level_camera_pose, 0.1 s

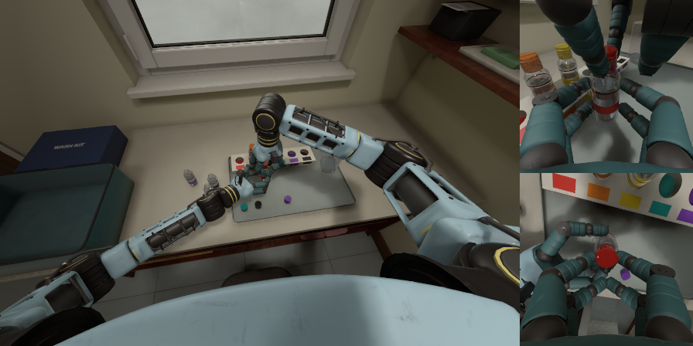R 24 477 337, 1 100 -1, 93 0 38, 17, tips 18 -17 130, 19 17 130, -19 5 126, -19 -5 126. L 13 531 350, 72 21 66, 68 -1 -73, 31, tips 18 23 130, 19 -25 132, -19 -24 131, -19 24 130. Base. Head -8 56. Camera 604, 0 83 56, 100 0 0
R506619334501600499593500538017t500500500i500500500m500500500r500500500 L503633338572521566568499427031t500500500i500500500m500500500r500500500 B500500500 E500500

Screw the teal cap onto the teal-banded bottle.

R505613335501600499594500534003t501522489i500466481m500480488r500521487 L499631333571521567568499427052t500513501i500489499m500489499r500513500
